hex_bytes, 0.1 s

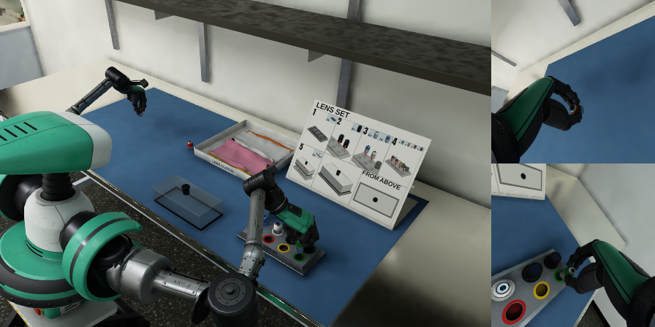R 145 816 845, 4 100 0, 98 -4 -20, 17, tips 16 31 124, 24 63 125, 6 63 125, -10 43 56, -22 41 51. L -443 787 1590, 0 100 5, -23 5 -97, 16, tips 15 -30 124, 24 -60 125, 6 -62 125, -10 -43 56, -22 -42 51. Base. Camera 906, 0 55 83, 100 0 0

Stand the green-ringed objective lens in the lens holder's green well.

7F27FD825800800800FAA800800800800800800800800800800800800800800800800800800800800800FCC800800800800800800800800800800800800800800800800800800
